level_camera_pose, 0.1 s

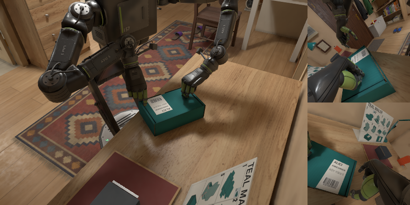R -63 611 723, 5 99 14, 28 12 -95, 40, tips 15 9 124, 15 84 125, 7 44 74, -10 40 66, -21 39 60. L 125 666 797, -21 97 -11, 86 24 46, 0, tips 16 -47 120, 26 -51 126, 5 -42 121, -10 -41 60, -22 -40 54. Base. Camera 752, -2 67 75, 100 3 0
R484653431505599514528512405040t500500500i500500500m500500500r500500500l500500500 L531667449479597489586524546000t500500500i500500500m500500500r500500500l500500500 B500500500

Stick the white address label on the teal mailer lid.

R488659432503600501541500409040m500500499l500499499 L531668449480597489586523546000t497503502i499501499m500493504l501500501
